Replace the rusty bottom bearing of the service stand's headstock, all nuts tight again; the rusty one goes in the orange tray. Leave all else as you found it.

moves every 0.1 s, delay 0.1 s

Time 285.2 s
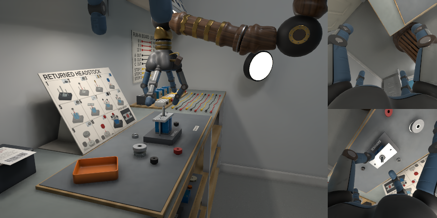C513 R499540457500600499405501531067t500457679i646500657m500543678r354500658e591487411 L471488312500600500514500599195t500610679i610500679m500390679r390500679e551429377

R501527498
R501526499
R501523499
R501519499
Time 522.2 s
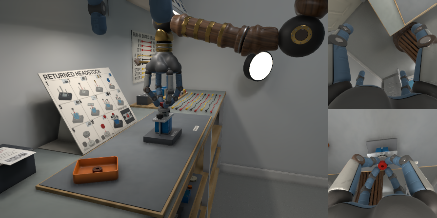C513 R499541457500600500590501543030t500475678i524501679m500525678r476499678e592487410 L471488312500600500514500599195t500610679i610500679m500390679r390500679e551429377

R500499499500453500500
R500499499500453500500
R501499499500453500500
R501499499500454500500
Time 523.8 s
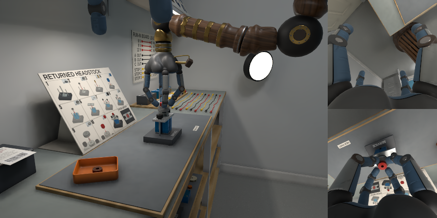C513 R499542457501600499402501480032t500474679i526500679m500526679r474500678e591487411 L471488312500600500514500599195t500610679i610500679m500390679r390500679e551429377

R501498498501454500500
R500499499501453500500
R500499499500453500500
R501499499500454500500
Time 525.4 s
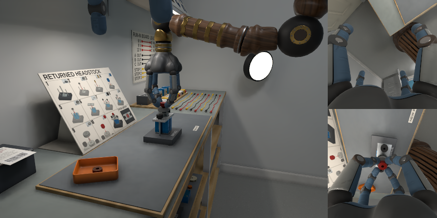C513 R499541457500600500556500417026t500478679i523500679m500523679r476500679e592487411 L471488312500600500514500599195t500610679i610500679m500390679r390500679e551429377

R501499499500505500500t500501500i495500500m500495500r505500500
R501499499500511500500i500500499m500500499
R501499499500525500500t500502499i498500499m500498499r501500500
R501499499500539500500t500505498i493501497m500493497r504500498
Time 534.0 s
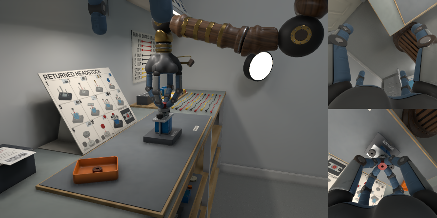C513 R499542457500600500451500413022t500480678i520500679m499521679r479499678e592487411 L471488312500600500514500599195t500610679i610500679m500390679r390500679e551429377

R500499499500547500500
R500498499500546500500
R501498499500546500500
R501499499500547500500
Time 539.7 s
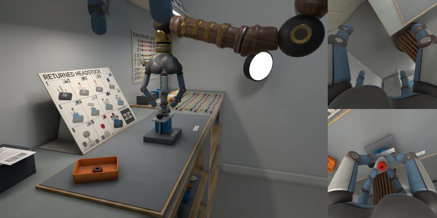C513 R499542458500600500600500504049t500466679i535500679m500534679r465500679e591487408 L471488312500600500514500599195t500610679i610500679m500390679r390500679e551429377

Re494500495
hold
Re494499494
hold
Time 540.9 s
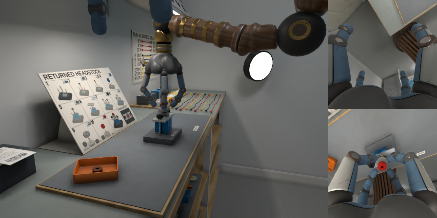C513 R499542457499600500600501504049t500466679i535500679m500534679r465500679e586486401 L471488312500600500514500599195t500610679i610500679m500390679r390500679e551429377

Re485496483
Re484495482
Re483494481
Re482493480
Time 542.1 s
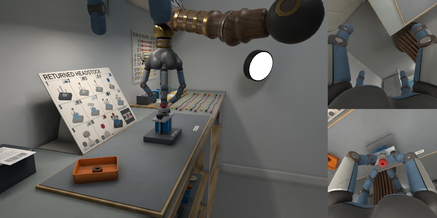C513 R499537457499600500600501504049t500466679i535500679m500534679r465500679e570479381 L471488312500600500514500599195t500610679i610500679m500390679r390500679e552429378

R501461499
R501466499
R501472499
R500480498
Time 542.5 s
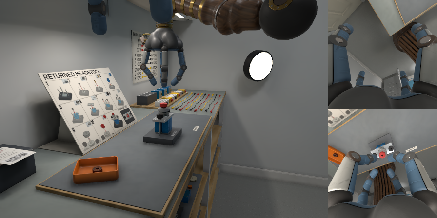C513 R499520457499600500600501504049t500465679i535500679m500534679r465500679e565477380 L471488312500600500514500599195t500610679i610500679m500390679r390500679e552429378

R501490498
hold
hold
hold
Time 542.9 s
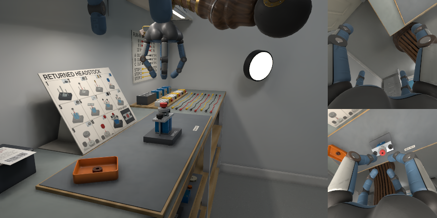C513 R499515457499600500600500504049t500465679i535500679m500534679r465500679e563476380 L471488312500600500514500599195t500610679i610500679m500390679r390500679e552429378

hold
hold
hold
hold
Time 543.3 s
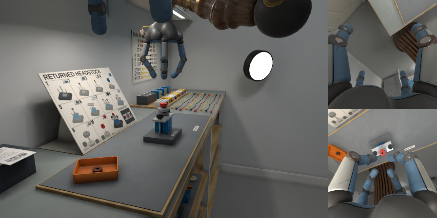C513 R499515457500600500600500504049t500465679i535500679m500534679r465500679e563476380 L471488312500600500514500599195t500610679i610500679m500390679r390500679e552429378

hold
hold
hold
hold
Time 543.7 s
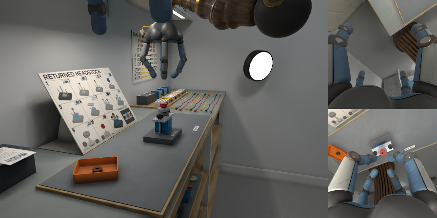C513 R499515457500600500600500504049t500465679i535500679m500534679r465500679e563476380 L471488312500600500514500599195t500610679i610500679m500390679r390500679e552429378

done
